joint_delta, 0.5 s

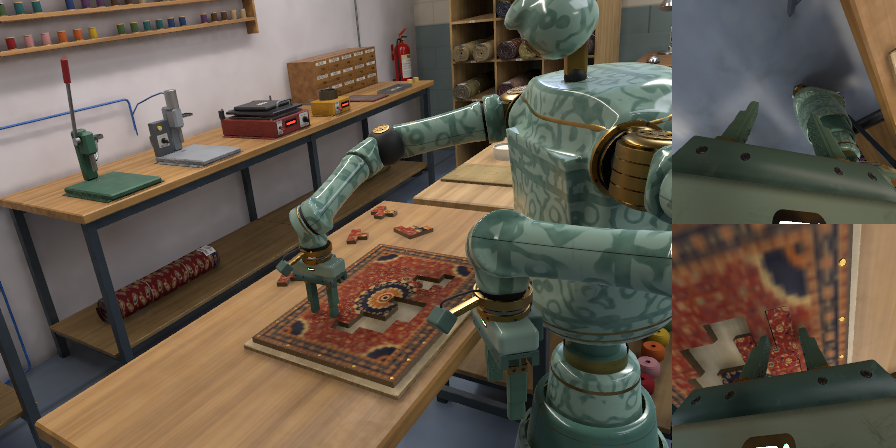R joints 89 16 -103 68 115 -88 28, 555 -103 897, 0 0 -100, 76 -65 0, 41. L joints 102 89 -99 129 -125 107 5, 331 392 1014, -1 0 -100, 0 -100 0, 69. Torso joints 354. Base. Camera 543 1003 1511, -3 -93 -36, -99 8 -12

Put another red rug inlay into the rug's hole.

R546566498543540471596500 L500499500500500500501500 B500500500
